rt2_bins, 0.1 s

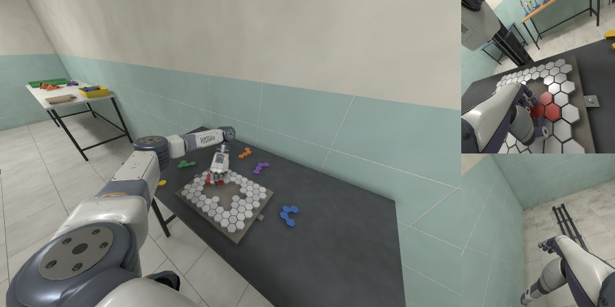R 369 -506 289, 77 -7 -64, -35 -87 -33, 96, tips 15 -12 123, 21 106 124, 4 106 125, -13 107 122, -28 104 102. L 494 427 23, -4 8 -100, 88 47 0, 15, tips 18 -26 107, 18 -66 108, 6 -45 62, -10 -43 56, -22 -42 51. Base. Head 37 35. Camera 120 53 550, 65 49 -58, 60 -80 0

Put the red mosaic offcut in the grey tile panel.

0 128 128 128 128 128 128 0 128 128 128 128 128 128 128 128 128 128 128 128 128 128 128 128 128 128 128 128 128 255 128 128 128 128 128 128 128 128 128 128 128 128 128 128 128 128 128 128 128 128
